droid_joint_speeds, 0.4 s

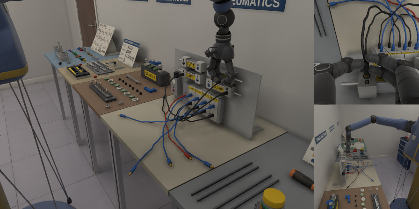R joints 103 55 -118 83 -71 7 40, 837 -545 253, 6 0 -100, 19 98 1, 5, tips 0 -16 158, 15 6 161, -15 15 161. Torso joints 874. Base. Camera 41 -1212 639, 51 74 -43, 82 -58 -3

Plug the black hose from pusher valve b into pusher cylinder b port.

[0.01, -0.01, -0.01, 0.01, 0.02, -0.03, -0.10, 1.00, 0.000, 0.008, -0.005, 0.000, -0.007, -0.004, 0.000, -0.006, -0.004, 0.000, 0.000, 0.000, 0.000]
